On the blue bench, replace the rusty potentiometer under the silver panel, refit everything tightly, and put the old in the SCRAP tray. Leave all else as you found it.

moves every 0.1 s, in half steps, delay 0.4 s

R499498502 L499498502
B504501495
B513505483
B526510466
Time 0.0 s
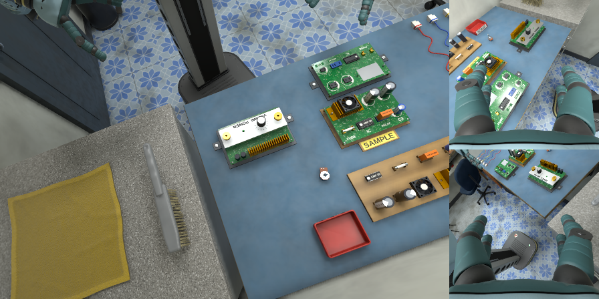C569 R418602362574567494463533413112t519434631i519566631m481566631r481434631e343614413 L549623378454560435422507562112t519566631i519434631m481434631r481566631e557623480

B538514450
B547516439
R508502495 B552517433
B552517432
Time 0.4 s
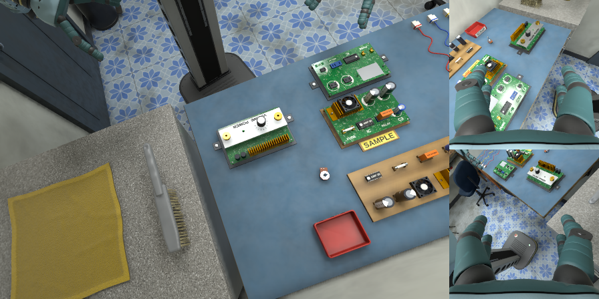C569 R416601362574567491460533414112t519434631i519566631m481566631r481434631e343614413 L548622373452560437424508565112t519566631i519434631m481434631r481566631e559623476

B549516436
B542515444
B533512457
B521507473
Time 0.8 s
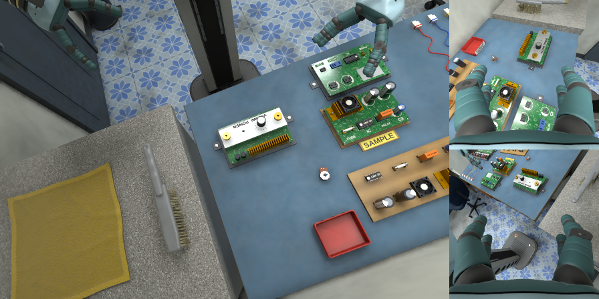C569 R416602352570567476443533425112t519434631i519566631m481566631r481434631e354614420 L547623336439560448440507579112t519566631i519434631m481434631r481566631e579623433

B508503489
L496496507
hold
hold
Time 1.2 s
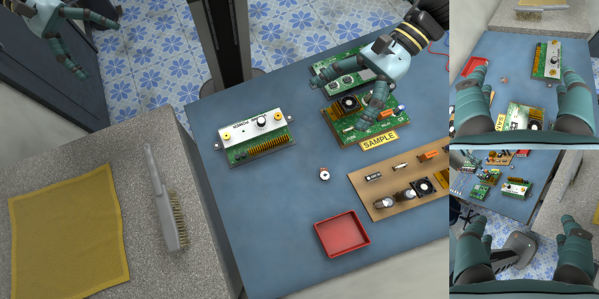C569 R413602347566567467433533433112t519434631i519566631m481566631r481434631e362614422 L541623313433561457451507587112t519566631i519434631m481434631r481566631e586623406

hold
hold
hold
hold
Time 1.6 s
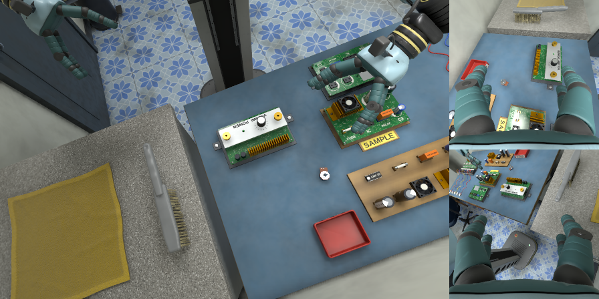C569 R412601349566567467433533433112t519434631i519566631m481566631r481434631e362614423 L540622314433560457451508587112t519566631i519434631m481434631r481566631e586623405

hold
hold
hold
hold
